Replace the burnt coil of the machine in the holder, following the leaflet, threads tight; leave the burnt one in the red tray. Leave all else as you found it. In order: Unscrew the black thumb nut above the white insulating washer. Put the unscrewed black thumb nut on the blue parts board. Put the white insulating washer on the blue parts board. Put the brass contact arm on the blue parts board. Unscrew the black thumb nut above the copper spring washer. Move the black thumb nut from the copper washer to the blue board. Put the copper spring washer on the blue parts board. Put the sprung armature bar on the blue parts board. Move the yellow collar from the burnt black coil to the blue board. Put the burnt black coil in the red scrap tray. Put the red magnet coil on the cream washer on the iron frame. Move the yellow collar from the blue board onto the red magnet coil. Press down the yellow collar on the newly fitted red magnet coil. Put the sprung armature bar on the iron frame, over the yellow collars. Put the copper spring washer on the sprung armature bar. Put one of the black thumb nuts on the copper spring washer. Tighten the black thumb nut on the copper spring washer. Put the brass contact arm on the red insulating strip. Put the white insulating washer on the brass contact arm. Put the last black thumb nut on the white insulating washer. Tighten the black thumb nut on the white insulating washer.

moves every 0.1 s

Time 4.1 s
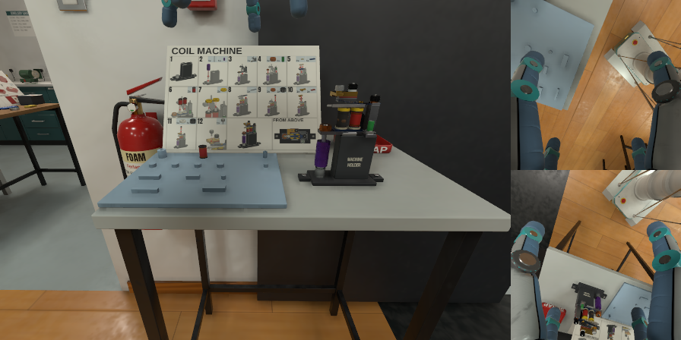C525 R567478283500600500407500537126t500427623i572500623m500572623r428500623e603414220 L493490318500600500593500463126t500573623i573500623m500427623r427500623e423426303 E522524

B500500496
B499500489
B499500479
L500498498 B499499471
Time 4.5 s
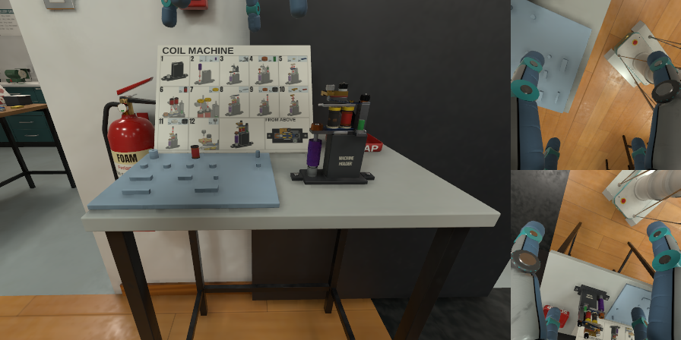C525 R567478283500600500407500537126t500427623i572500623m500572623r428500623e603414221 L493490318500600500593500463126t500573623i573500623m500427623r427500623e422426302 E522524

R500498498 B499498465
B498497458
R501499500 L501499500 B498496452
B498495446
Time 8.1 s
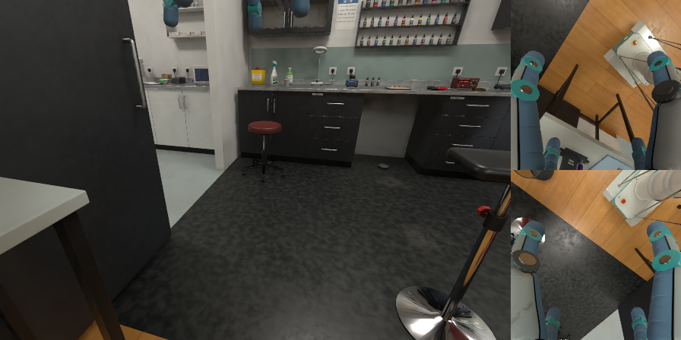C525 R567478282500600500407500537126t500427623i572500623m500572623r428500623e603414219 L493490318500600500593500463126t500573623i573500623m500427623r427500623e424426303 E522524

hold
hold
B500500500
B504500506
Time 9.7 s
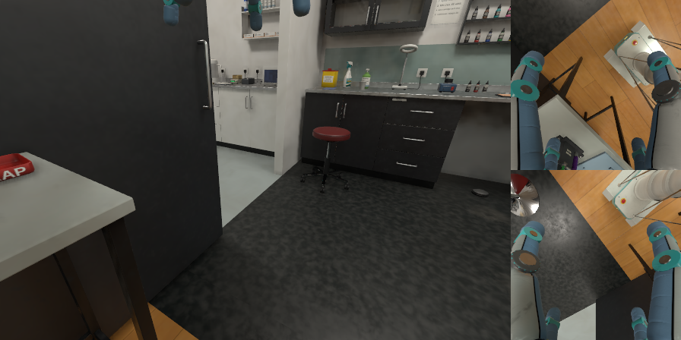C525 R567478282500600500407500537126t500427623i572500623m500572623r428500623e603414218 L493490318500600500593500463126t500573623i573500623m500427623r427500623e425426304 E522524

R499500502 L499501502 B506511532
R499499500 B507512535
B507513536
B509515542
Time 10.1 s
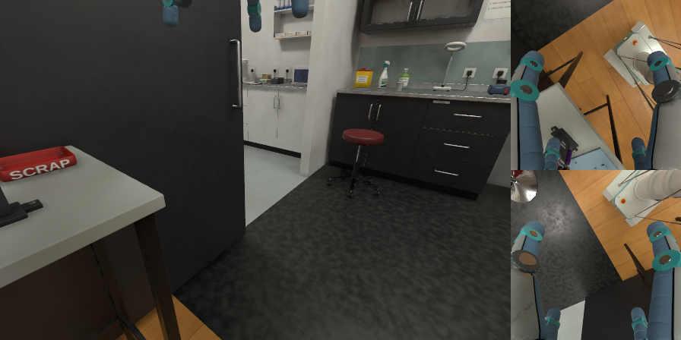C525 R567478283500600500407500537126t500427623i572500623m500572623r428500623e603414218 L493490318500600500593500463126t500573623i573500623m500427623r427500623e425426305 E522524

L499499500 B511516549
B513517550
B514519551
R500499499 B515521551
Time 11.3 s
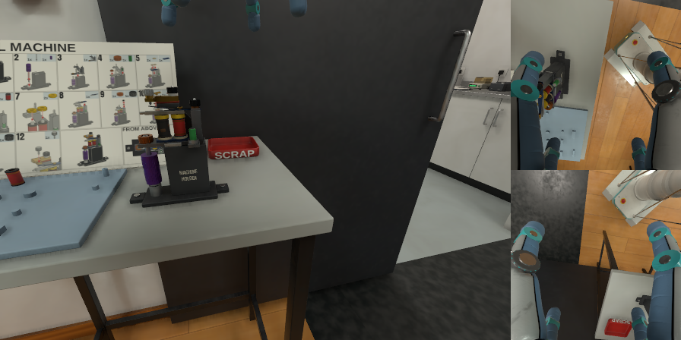C525 R567478283500600500407500537126t500427623i572500623m500572623r428500623e602414216 L492490318500600500593500463126t500573623i573500623m500427623r427500623e426426305 E522524

B517540560
B516542559
B515545557
B515547553
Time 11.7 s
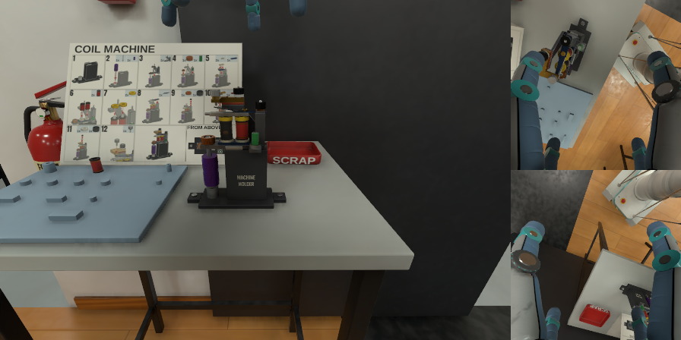C525 R567478283500600500407500537126t500427623i572500623m500572623r428500623e603414220 L492490318500600500593500463126t500573623i573500623m500427623r427500623e423426303 E522524

B514550550
B512552547
B511554542
B510556536
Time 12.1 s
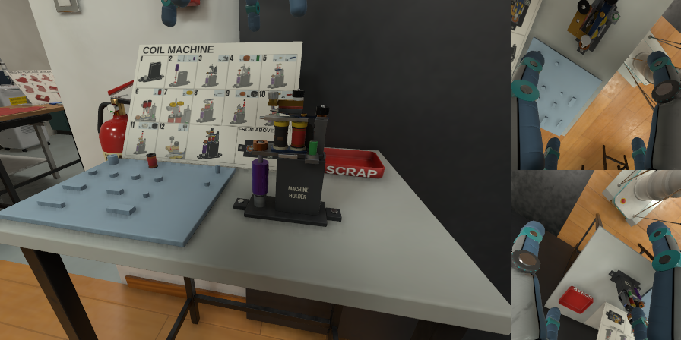C525 R567478283500600500407500537126t500427623i572500623m500572623r428500623e602414217 L492490318500600500593500463126t500573623i573500623m500427623r427500623e425426304 E522524

B508558531
B507560525
B506562519
B504563513
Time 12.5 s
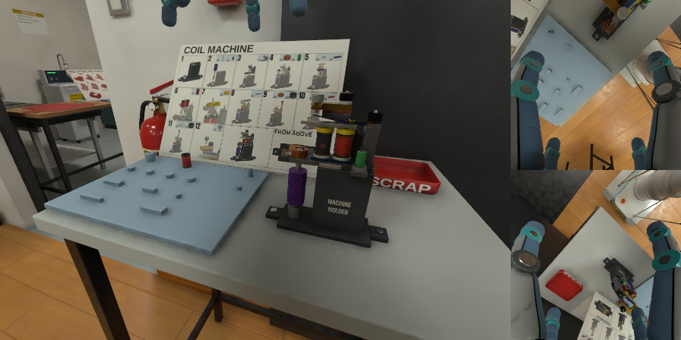C525 R567478283500600500407500537126t500427623i572500623m500572623r428500623e602414218 L492490318500600500593500463126t500573623i573500623m500427623r427500623e424426304 E522524

B502565507
B500566499
R499498497 B499567492
L500498497 B498567490
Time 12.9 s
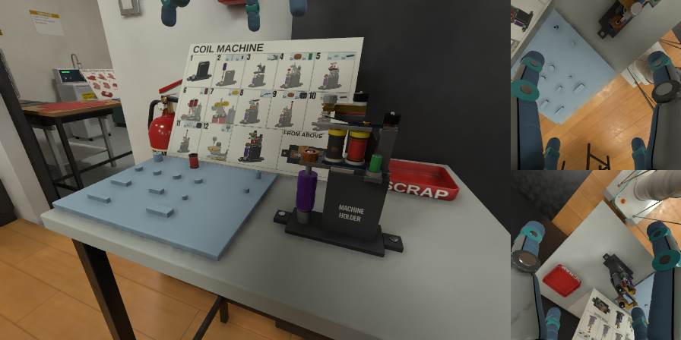C525 R567478283500600500407500537126t500427623i572500623m500572623r428500623e602414221 L492490318500600500593500463126t500573623i573500623m500427623r427500623e422426302 E522524

hold
hold
hold
R498499501
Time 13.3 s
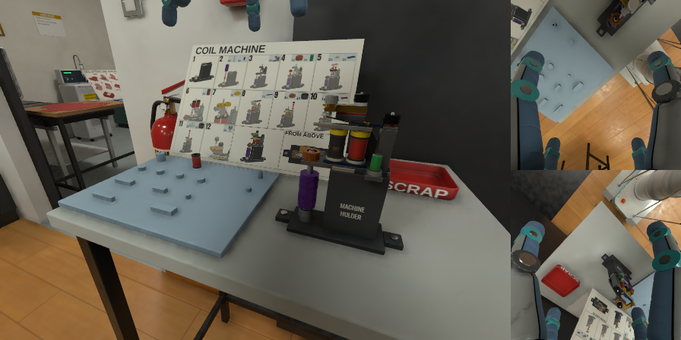C525 R567478283500600500407500537126t500427623i572500623m500572623r428500623e603414218 L493490318500600500593500463126t500573623i573500623m500427623r427500623e425426305 E522524

hold
hold
R502498497
hold
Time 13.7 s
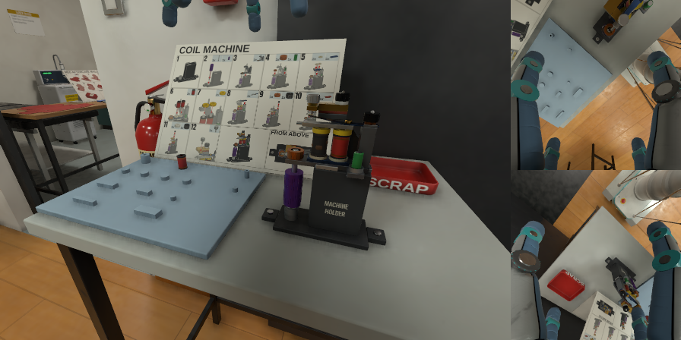C525 R567478283500600500407500537126t500427623i572500623m500572623r428500623e602414220 L493490318500600500593500463126t500573623i573500623m500427623r427500623e423426304 E522524

hold
B500500499
L501500501 B503501486
B510500503
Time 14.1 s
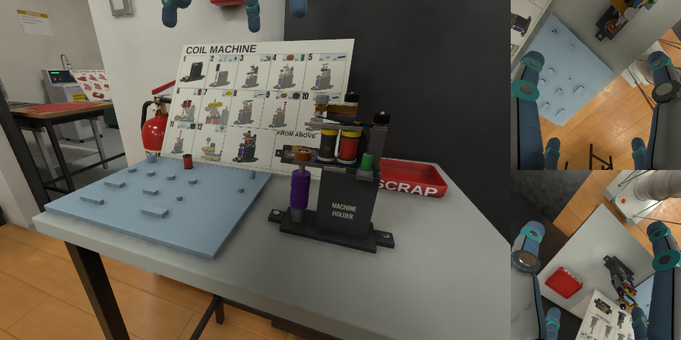C525 R567478283500600500407500537126t500427623i572500623m500572623r428500623e602414218 L493490318500600501593500463126t500573623i573500623m500427623r427500623e424426305 E522524

R501499500 B514500521
B510500510
hold
hold
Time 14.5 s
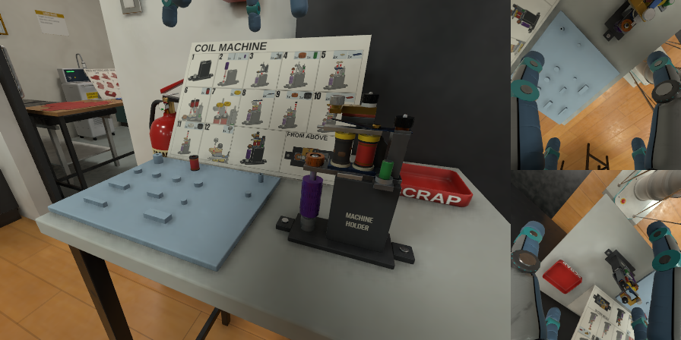C525 R567478283500600500407500537126t500427623i572500623m500572623r428500623e602414220 L493490318500600500593500463126t500573623i573500623m500427623r427500623e423426303 E522524

hold
hold
hold
hold
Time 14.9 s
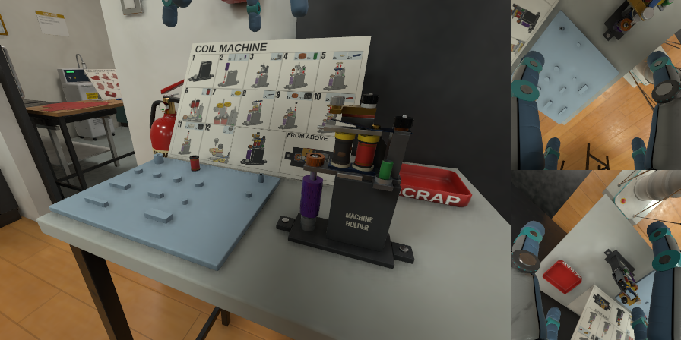C525 R567478283500600500407500537126t500427623i572500623m500572623r428500623e602414219 L493490318500600500593500463126t500573623i573500623m500427623r427500623e423426303 E522524

hold
hold
hold
hold
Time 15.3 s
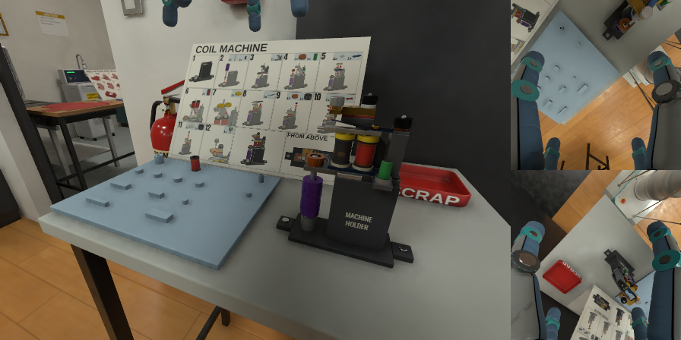C525 R567478283500600500407500537126t500427623i572500623m500572623r428500623e603414220 L493490318500600500593500463126t500573623i573500623m500427623r427500623e423426303 E522524

Ri502500499r498500499 B500500500
Ri508500496r492500496
Ri516500491r484500491
Ri516500491r484500491
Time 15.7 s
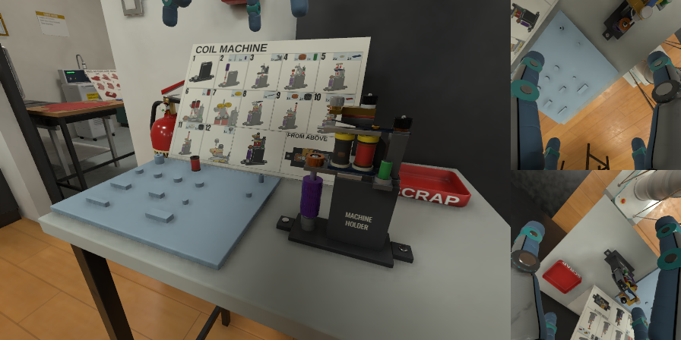C525 R567478283500600500407500537126t500427623i582500618m500572623r418500618e603414220 L493490318500600500593500463126t500573623i573500623m500427623r427500623e423426303 E522524

hold
Ri510500493r490500493
Ri508500494r492500494
hold
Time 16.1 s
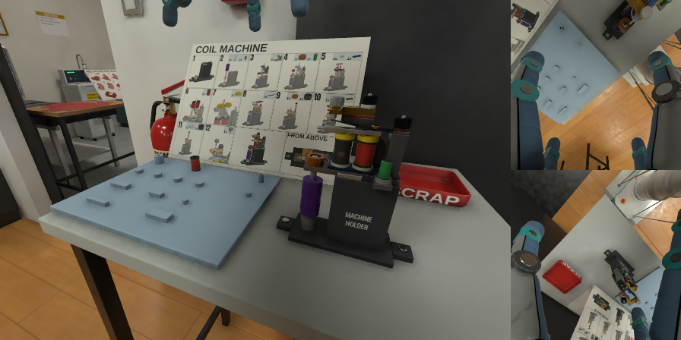C525 R567478283500600500407500537126t500427623i594500611m500572623r406500611e603414220 L493490318500600500593500463126t500573623i573500623m500427623r427500623e423426303 E522524

hold
R509497497500482500500t500508500m500492500 L511493498500516500500t500492500i491500500m500509500r509500500
R518496495500462500500t500512500m500488500 L522488497500532500500t500488500i488500500m500512500r512500500
R523501494500453500500t500511500m500489500 L529491497500543500500t500489500i489500500m500511500r511500500
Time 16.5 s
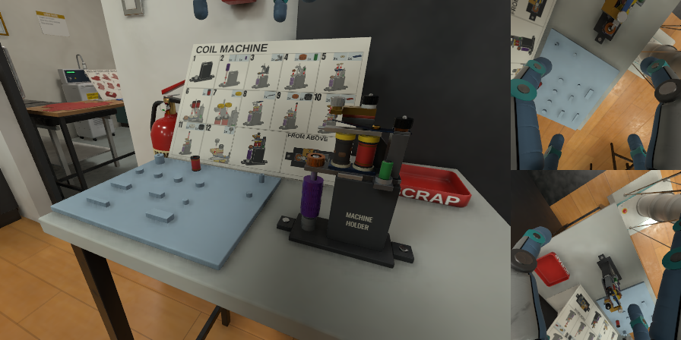C525 R572477282500600500400500501113t500437624i595500609m500563624r405500609e607417219 L499487318500600500576500435113t500563623i563500624m500437624r437500624e428427305 E522524

R521506495500451500500t500509499m500490499 L529496497500549500500t500491499i490500499m500510499r510500499e526508507
R516507495500450500500t500506500m500489500 L526499497500551500500t500494500i489500500m500511500r511500500e525510507
R515507495500449500500t500505500m500489500 L525500496500552500500t500495500i489500500m500511500r511500500e524512507
R515508496500449500500t500505500m500488500 L524502496500552499500t500495500i488500500m500512500r512500500e523513507
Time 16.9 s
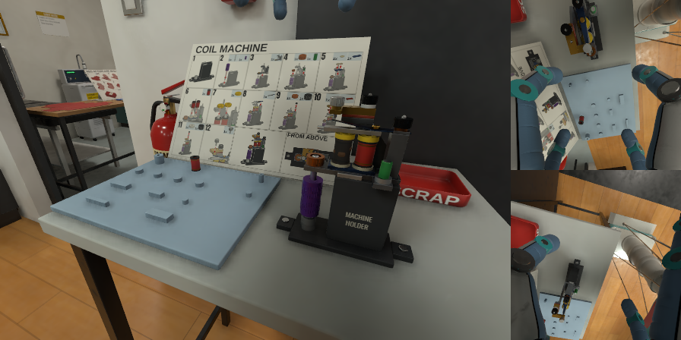C525 R580481280500600500427500432093t500445623i595500609m500551623r405500609e615424217 L511487317500600500509500400093t500555623i551500623m500449623r449500623e439431308 E522524

R515509496500449500500t500507500m500489498 L524503497500552499500t500494500i488500500m500512500r512500500e522514506
R514510496500449500500t500508500m500489495 L523503497500552500500t500492500i488500500m500512500r512500500e523515505
R514512495500449500500t500508500m500488491e512513495 L523504497500553500500t500491500i488500500m500512500r512500500e524515504
R514515496500450500500t500508499m500487490e512513495 L524505496500552500500t500491500i488500500m500512500r512500500e524515503
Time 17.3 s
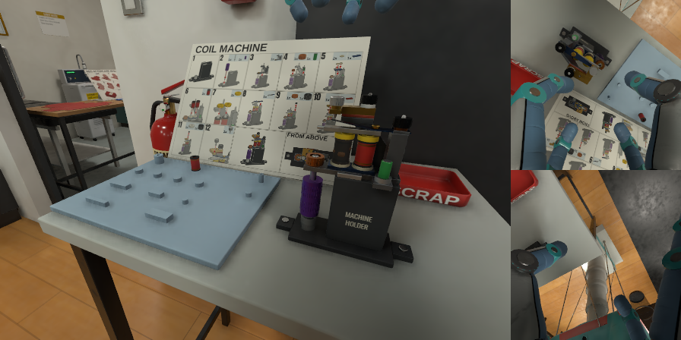C525 R586486278500600500495500400069t500454623i595500609m500536617r405500609e621431215 L521490316500600500435500424069t500546623i537500623m500463623r463500623e449438310 E522524

R512517496500452500500t500507497m500488492e512515496 L525507496500552499500t500492500i488500500m500512500r512500500e525516501
R509518497500464500500t500509494m500489496e509514498 L527510497500551499500t500488500i488500500m500512500r512500500e526517500
R504517498500478500500t500510491m500490498e506509499 L526513497500546500500t500488500i487500500m500513500r513500500
R501510499501490500500t500512491m500494500 L517513497500532500500t500488500i494500500m500506500r506500500e518518501
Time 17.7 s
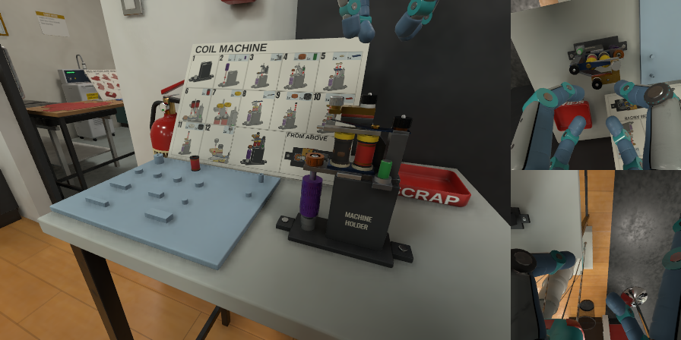C525 R590494277500600500541500409044t500466616i595500609m500523611r405500609e625436214 L532495315499600500401499484042t500533623i523500624m500477624r477500624e460445310 E522524

R500502499500497500500t500510494m500496500 L508514496500518500500t500487500i494500500m500506500r506500500e510536509
Rt500508497 L502510498500509499500i496500499m500504499r504500499e507550513
R499499500500500500500t500506499 L500505501t500489495i480500491m500520491r520500491e504535508
Rt500505500 Lt500496500i499500500m500501500r501500500
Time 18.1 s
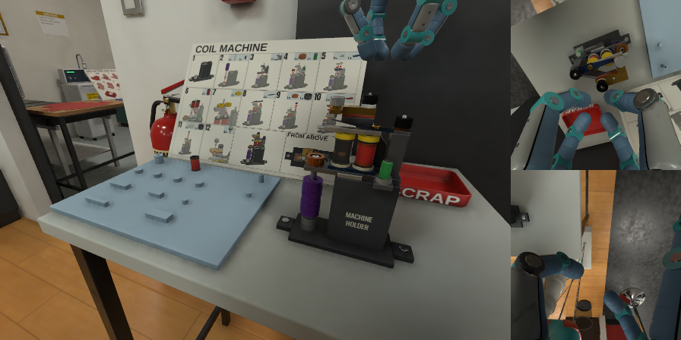C525 R590495278500600500542500409031t500476611i595500609m500521611r405500609e625436214 L534499315500600500400500496018t500519621i512500620m500488620r488500620e464461313 E522524

Rt500505500 Lt500491497i489500495m500511495r511500495
Rt500504498i500500499m500497498r500500499 Lt500503502i508500503m500492503r492500503
Rt500501500i501500499m500499500r499500499 Lt500502501
Rm500500501 Li508500503m500492503r492500503
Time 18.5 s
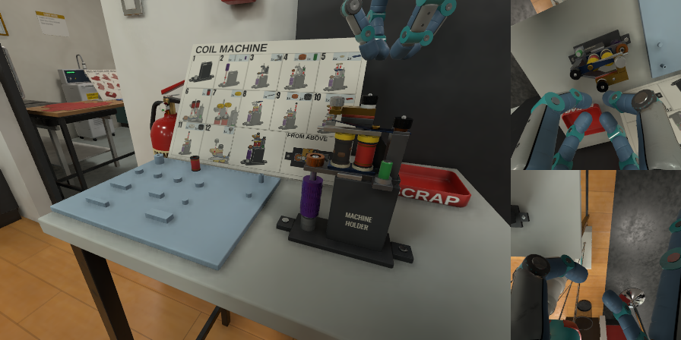C525 R590495278500600500542500409026t500480611i594500611m500519611r406500611e625436214 L534499315500600500400500496022t500519623i516500622m500484622r484500622e464461314 E522524

Rt500500501m500501501
Ri503500497 Li502500501m500498501r498500501
hold
Rr498500498
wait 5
R499497498 L500498498
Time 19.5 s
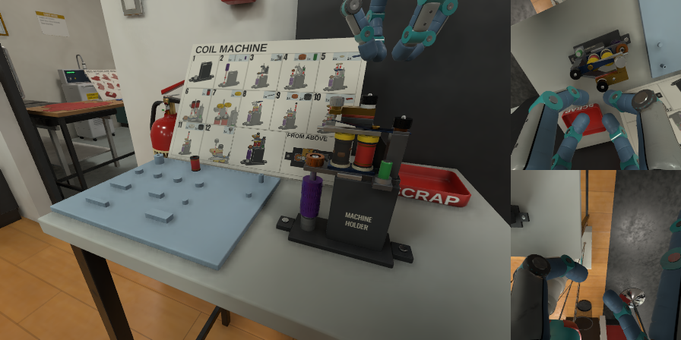C525 R590495278500600500542500409027t500480611i594500610m500520611r406500610e625436214 L534499315500600500400500496025t500520623i519500623m500481623r481500623e464461314 E522524

hold
L499498498
L499498498
hold
hold
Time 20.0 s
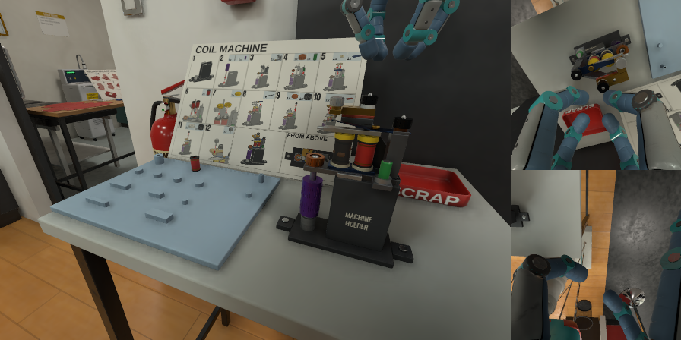C525 R590494277500600500542500409027t500480611i594500610m500520611r406500610e625436214 L534499315500600500400500496025t500520623i519500623m500481623r481500623e464460314 E522524

L498504500
L495512501500498500500
L493518502500497500500
L493519501500498500500
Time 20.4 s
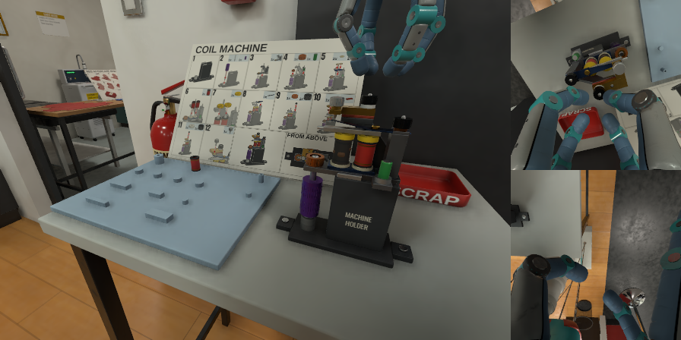C525 R590494277500600500542500409027t500480611i594500610m500520611r406500610e625436214 L532504315500600500400500494025t500520623i519500623m500481623r481500623e462463315 E522524

L496516500
L499512500
L500506499
hold
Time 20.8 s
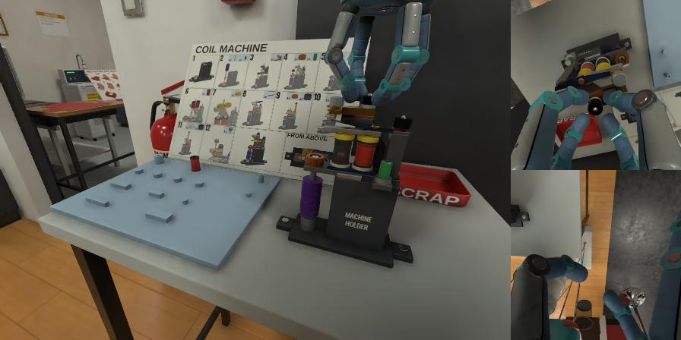C525 R590494277500600500542500409027t500480611i594500610m500520611r406500610e625436214 L531510316500600500400500493025t500520623i519500623m500481623r481500623e460467316 E522524

L499499499
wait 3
Lt500496500i495500500m500505500r505500500
hold
Lt500496500i495500500m500505500r505500500
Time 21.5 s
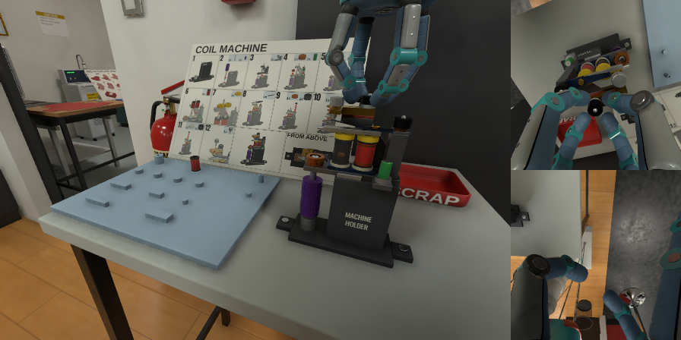C525 R590494277500600500542500409027t500480611i594500610m500520611r406500610e625436214 L531510316500600500400500493022t500518623i517500623m500483623r483500623e460467316 E522524

Lt500496500i495500500m500505500r505500500
Lt500496500
Lt500499500i497500499m500503499r503500499
Lt500495497i490500495m500510495r509500495
Lt500491494i484500490m500516490r515500490
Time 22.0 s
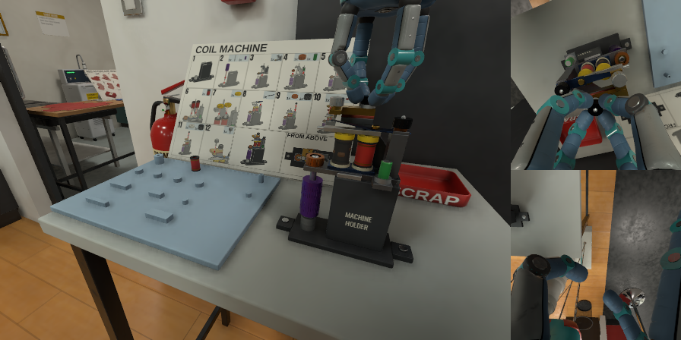C525 R590494277500600500542500409027t500480611i594500610m500520611r406500610e625436214 L531510316500600500400500493012t500513623i513500623m500487623r488500623e460467316 E522524

Lt500490494i483500489m500517489r517500489
Lt500489493i480500487m500520487r519500488
hold
Lt500492496i484500491m500515491r515500492
Lr515500491
hold
L499497499500499500500
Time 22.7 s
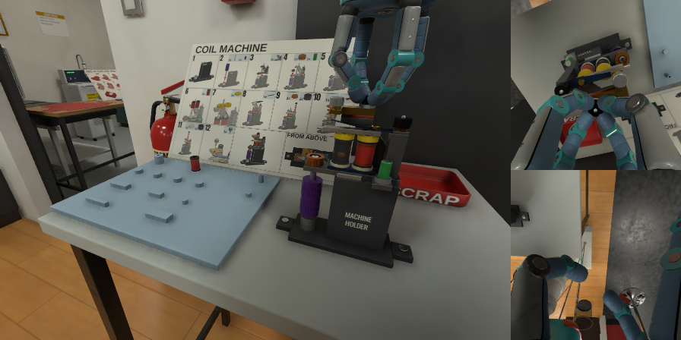C525 R590494277500600500542500409027t500480611i594500610m500520611r406500610e625436214 L531510316500600500400500493010t500512622i512500622m500488622r489500622e460467316 E522524

L499498499500492500500
L499498499500484500500
L499497499500469500500
L499497499500454501500
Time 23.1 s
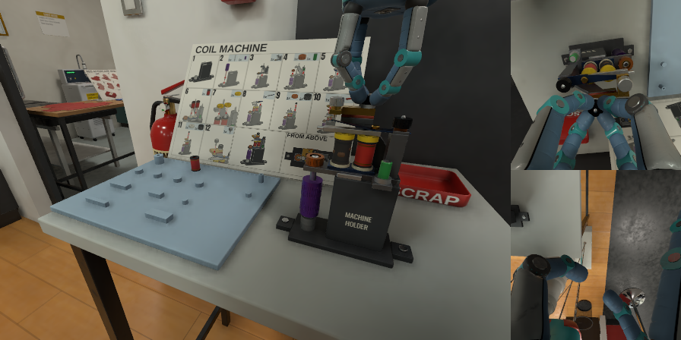C525 R590494277500600500542500409027t500480611i594500610m500520611r406500610e625436214 L531510316500600500406500467010t500512622i512500622m500488622r489500622e460466316 E522524

L499498499500447501500
L499498499501446500500t500490494i481500488m500518489r517500489
L499497499501445500500t500489493i480500487m500519488r519500488
L499497499500446501500t500488492i478500485m500521486r521500486
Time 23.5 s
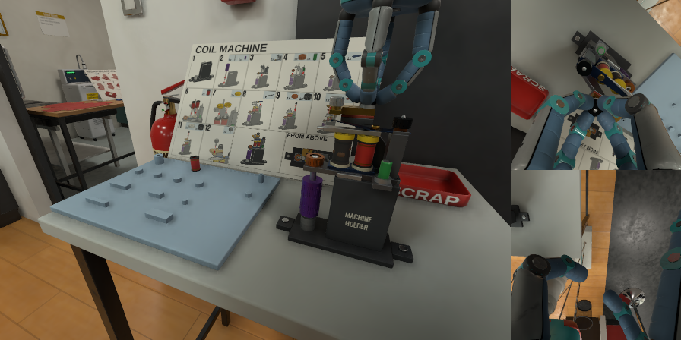C525 R590494277500600500542500409027t500480611i594500610m500520611r406500610e625436214 L531510316500600500450500414009t500512622i512500622m500489622r489500622e460465316 E522524

L499497499500446500500t500487492i477500484m500522485
L499497499500445500500
L499497499500445500500
L499497499500446501500
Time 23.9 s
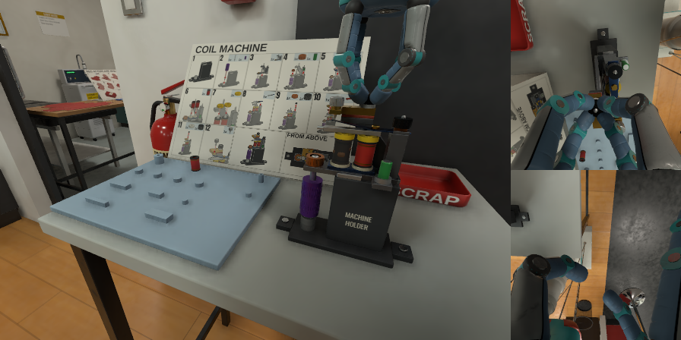C525 R590494277500600500542500409027t500480611i594500610m500520611r406500610e625436214 L531510315500600500529500404009t500511621i512500622m500489622r489500622e460464316 E522524

L499497499500445501500
L499497499500445500500
L499497499500446500500
L499497499500446501500
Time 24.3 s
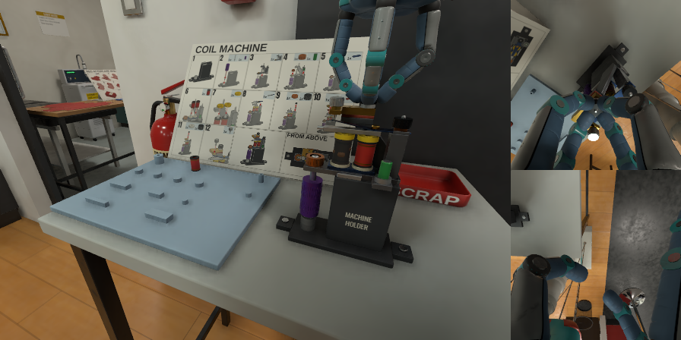C525 R590494277500600500542500409027t500480611i594500610m500520611r406500610e625436214 L531510315500600500594500465009t500512621i512500622m500489622r489500622e460462315 E522524

L499497499500445501500
L499497499501445500500
L499497499501445500500
L499497499500445501500
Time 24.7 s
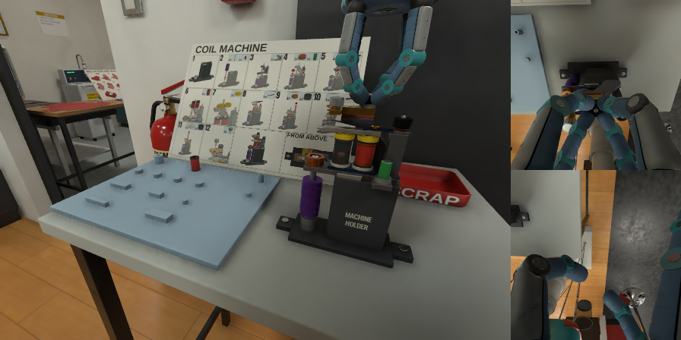C525 R590494277500600500542500409027t500480611i594500610m500520611r406500610e625436214 L531510315500600500589500546009t500512621i511500622m500489622r489500622e459460315 E522524

L499497499500446501500
L499497499500446500500
L499497499500446500500
L499497499500445501500
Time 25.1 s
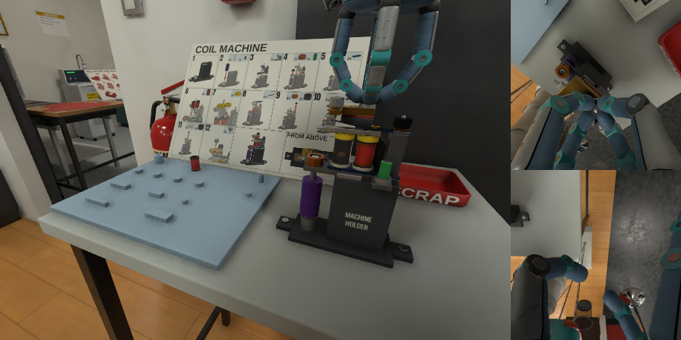C525 R590494277500600500542500409027t500480611i594500610m500520611r406500610e625436214 L531510315500600500528500596009t500511621i511500622m500489622r489500622e459457315 E522524

L499497499500445501500
L499497499500446500500
L499497499500446500500
L499497499500445501500
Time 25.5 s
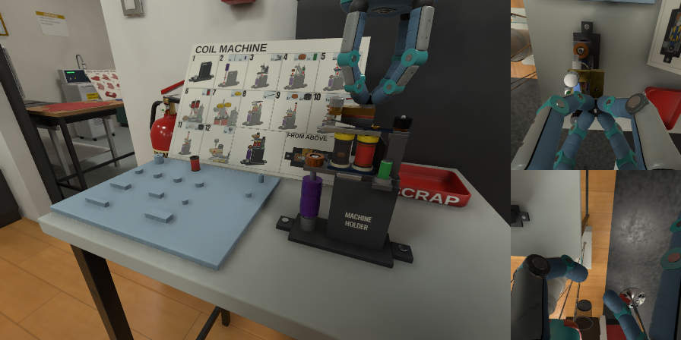C525 R590494277500600500542500409027t500480611i594500610m500520611r406500610e625436214 L531510315500600500448500586009t500511621i511500622m500489622r489500622e459454314 E522524

L499497500500445501500
L499497499500447501500
L499497499501464500500
L499497499501485500500
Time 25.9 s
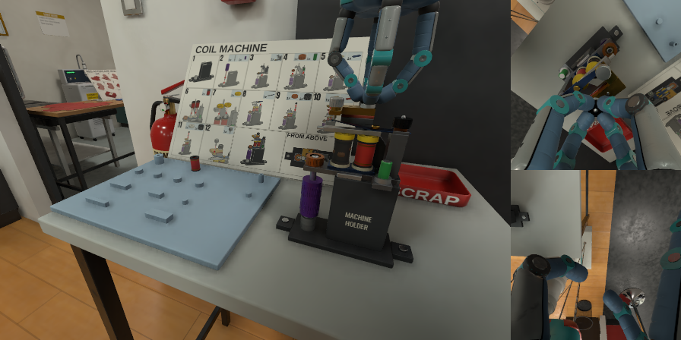C525 R590494277500600500542500409027t500480611i594500610m500520611r406500610e625436214 L531510315500600500405500531009t500511621i511500622m500489622r489500622e460451313 E522524

L499497499500497500500t500491495i483500490m500516491r517500490
Li482500489m500517490r517500489
Li483500490m500516491r516500490
L499497499500503500500t500496498i493500496m500507496r507500496
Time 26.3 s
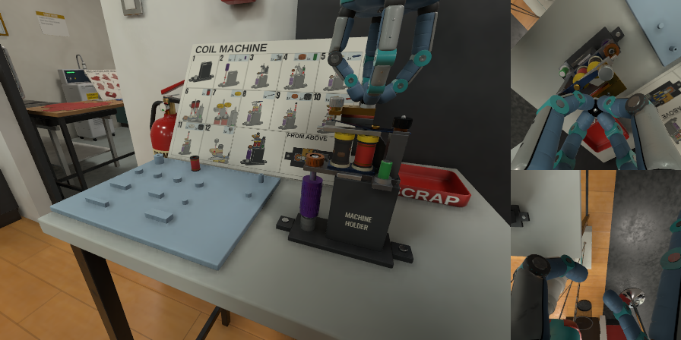C525 R590494277500600500542500409027t500480611i594500610m500520611r406500610e625436214 L531510315500600500404500529009t500512621i512500622m500488622r489500622e460451313 E522524

L499497499500508500500t500501500i501500500m500500499r499500500
L499498499500524500500t500502500i502500500m500499500r498500500
L499498499500541500500t500503500i502500500m500498500r498500500
L500498499500549500500
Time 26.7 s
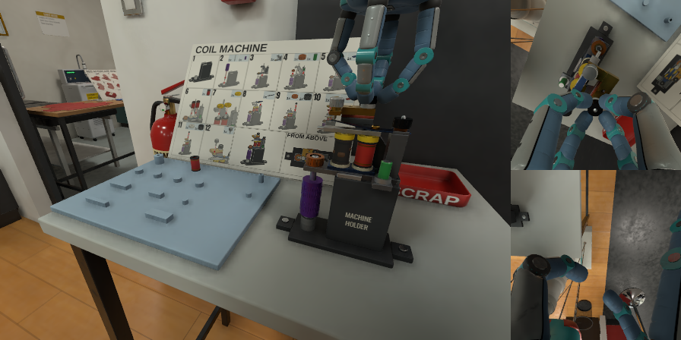C525 R590494277500600500542500409027t500480611i594500610m500520611r406500610e625436214 L531509316500600500426500567015t500514622i514500623m500485623r486500622e460453313 E522524

L500499499500551499500t500500499m500500499
L500499498500552499500t500499500
L499499499500552500500t500500501i501500500m500499500r498500500
L500498499500552500500t500501501m500498500
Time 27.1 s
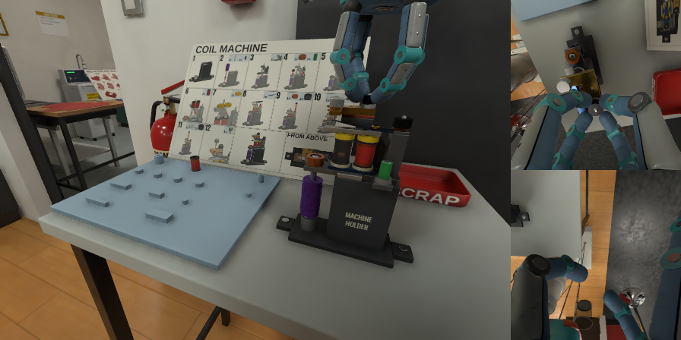C525 R590494277500600500542500409027t500480611i594500610m500520611r406500610e625436214 L531509316500600500494500600015t500514622i515500623m500485622r485500622e460456314 E522524

L500499499500552499500
L500499499500552499500t500501500i501500500
L499498499500552500500t500502501i502500501m500498501r498500501
L500498499500552500500t500502501
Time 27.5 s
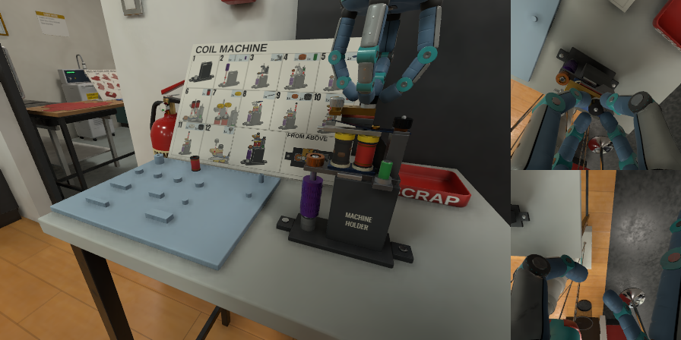C525 R590494277500600500542500409027t500480611i594500610m500520611r406500610e625436214 L531509315500600500567500575019t500516623i516500623m500483622r484500623e460458315 E522524

L500499499500551499500t500502501
L499499499500551499500i501500500
L499498499500552499500t500501500r499500500
L500499499500552500500
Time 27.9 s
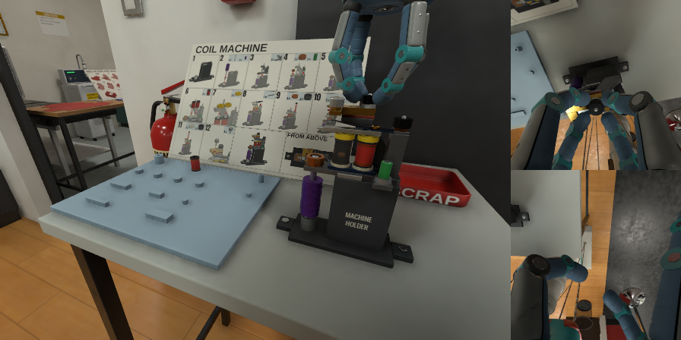C525 R590494277500600500542500409027t500480611i594500610m500520611r406500610e625436214 L531509315500600500600500506021t500517623i517500623m500483623r483500623e460461315 E522524

L500499499500552500500
L500498499500552499500
L499498499500552499500
L499499499500552499500
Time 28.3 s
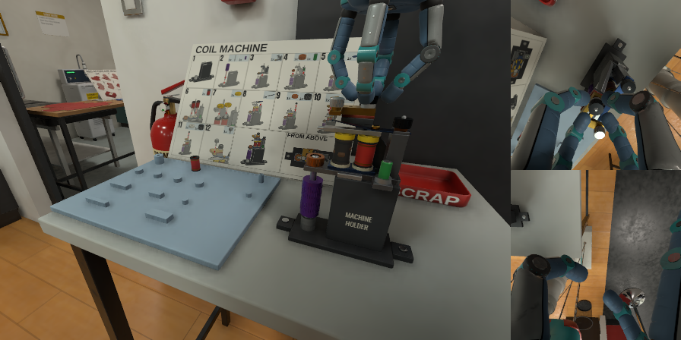C525 R590494277500600500542500409027t500480611i594500610m500520611r406500610e625436214 L531509316500600500575500434021t500518623i518500623m500483623r482500623e460463316 E522524

L500499499500551499500
L500499499500551500500
L500498499500552500500
L500498499500552499500
